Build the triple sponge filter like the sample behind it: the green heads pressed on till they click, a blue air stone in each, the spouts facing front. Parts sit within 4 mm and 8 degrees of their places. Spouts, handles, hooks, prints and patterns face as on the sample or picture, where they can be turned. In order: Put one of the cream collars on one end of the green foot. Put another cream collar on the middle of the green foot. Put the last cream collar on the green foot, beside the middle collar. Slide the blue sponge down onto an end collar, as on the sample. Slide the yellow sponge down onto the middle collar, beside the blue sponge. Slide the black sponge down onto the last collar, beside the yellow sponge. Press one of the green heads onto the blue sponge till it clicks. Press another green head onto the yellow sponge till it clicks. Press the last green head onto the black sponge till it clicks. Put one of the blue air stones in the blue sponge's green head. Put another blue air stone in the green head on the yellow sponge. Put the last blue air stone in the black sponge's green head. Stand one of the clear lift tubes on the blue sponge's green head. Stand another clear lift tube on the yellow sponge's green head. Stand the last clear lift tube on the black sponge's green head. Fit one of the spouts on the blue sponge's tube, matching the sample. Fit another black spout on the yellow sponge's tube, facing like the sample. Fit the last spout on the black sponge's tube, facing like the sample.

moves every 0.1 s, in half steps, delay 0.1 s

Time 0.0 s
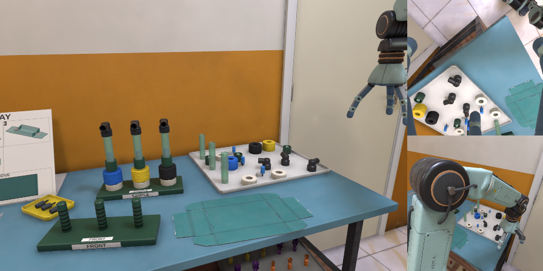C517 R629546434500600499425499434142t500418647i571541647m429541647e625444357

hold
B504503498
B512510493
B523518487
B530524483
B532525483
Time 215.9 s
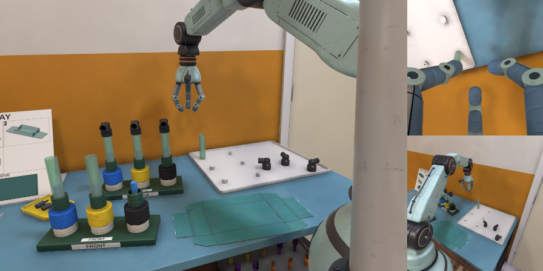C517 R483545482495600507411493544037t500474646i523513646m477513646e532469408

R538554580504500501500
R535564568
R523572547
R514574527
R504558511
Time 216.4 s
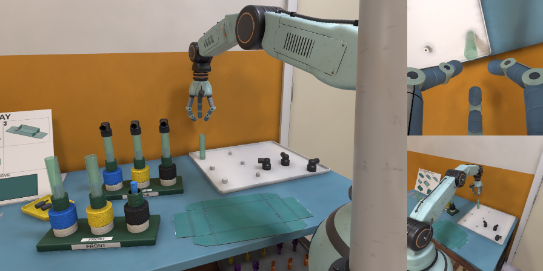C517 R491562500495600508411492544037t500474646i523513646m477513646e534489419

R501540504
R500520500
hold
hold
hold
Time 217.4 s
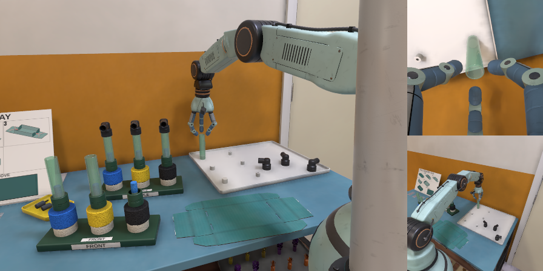C517 R492577500495599509411492544037t500474646i523513646m477513646e533495420

R498560501
R500546500
R500532500
R500516500
hold
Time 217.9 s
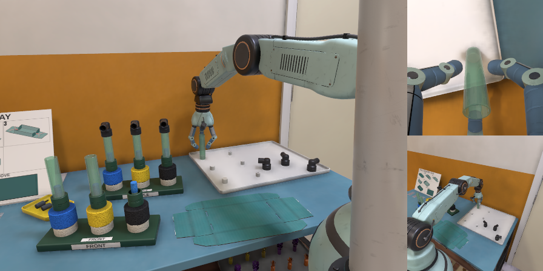C517 R491589501495599509411492544037t500474646i523513646m477513646e533501421

hold
hold
Rt500504500i496498500m504498500
hold
Ri496498500m504497500
Rt500504501i496498500m504497500
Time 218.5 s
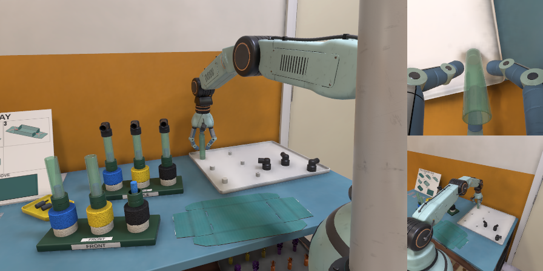C517 R491590500495599509411492544030t500477646i520512646m480512647e533501421

Ri496498500m504497500
Rt500504500i496498500m504498500
Rt500501500i496497500m501500500
Rt500503498i497498498m504498498
Rt500507497i492495496m509495495
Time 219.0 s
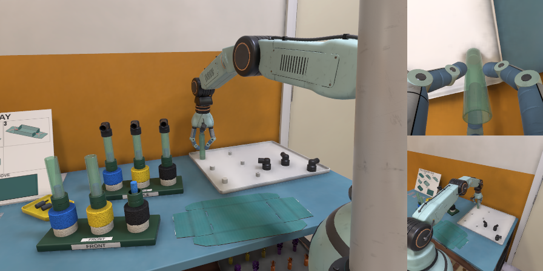C517 R491589500495599509411492544023t500480647i516510647m483510647e533501421

Rt500511495i489494493m513492493
Rt500508497i491495495m510494495
hold
Rt500508497i492495496
Rm510494495
Ri491495496
R500492500t500514493i484491491m517490490
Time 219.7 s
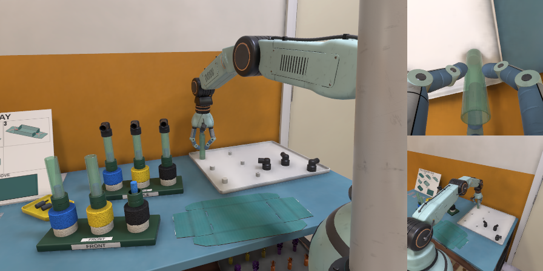C517 R491590500495599509411492544021t500481646i516509646m484509646e533501421

R500480500t500521489i476486484m525485483
R500466500t500522488i475485483m526484482
R500456500t500522488i475485482m527483481
R504444492i474485482
R507432478t500523487m527483480
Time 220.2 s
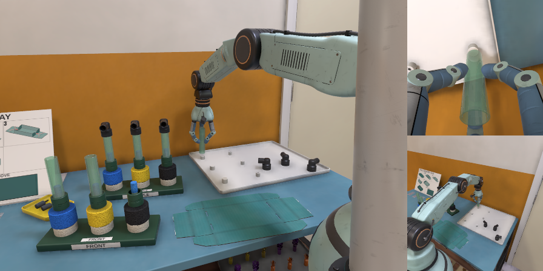C517 R492580500495599509411492544019t500482646i514509645m485509646e533494420

R513422457i474484481m528483480
R516424437t500524487i473484481m529482479
R515430423t500525485i472483479m530482477
R514440413
R510448408497500499500
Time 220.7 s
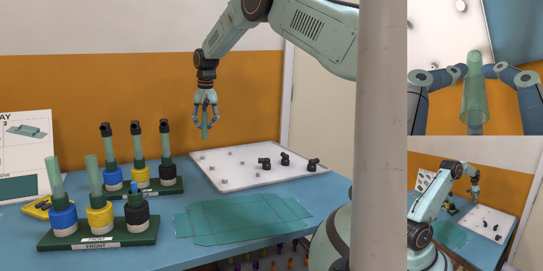C517 R496561483495599510411491544019t500482646i514509645m485509646e538464407

R506456403t500525486
R501462400
R497466399497500499500
R492470399
R485474397
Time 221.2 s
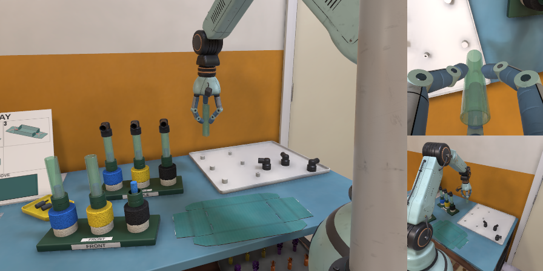C517 R496550456495599509411492544019t500482646i514509645m485509646e542444388

R479478397497500499500
R474482397
R471484398497500499500
R465486400m529481477
R459490402497500499500
